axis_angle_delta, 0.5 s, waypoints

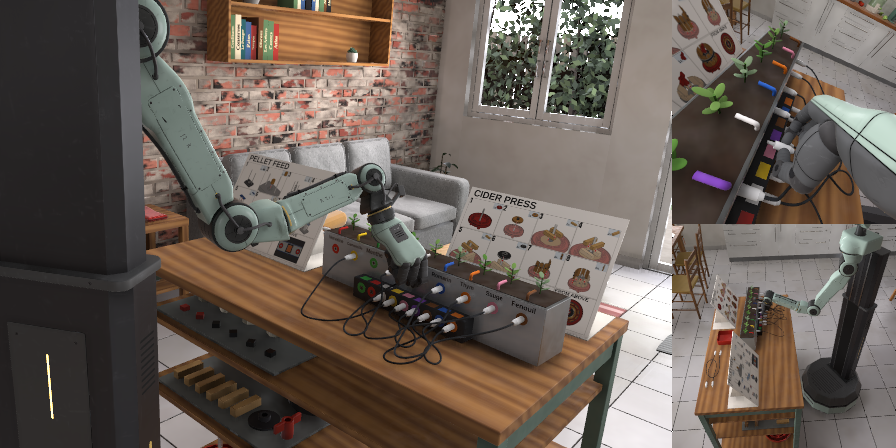R 453 -479 943, 29 -1 -96, -61 -77 -18, 0, tips 22 41 128, 25 66 130, 8 54 76, -14 52 67. Base. Camera -909 -567 1468, 94 18 -28, 20 -98 5

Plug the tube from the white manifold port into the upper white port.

position: 0.3 -0.2 -0.7; rotation: -0.93 -0.29 0.22 0.4; gripper: 0.1; thumb: 0.2 0.8 -0.4; index: 0.1 -0.7 -0.3; middle: 0.0 0.0 -0.1; ring: 0.0 -0.1 0.0
base: 0.0 0.0 0.0
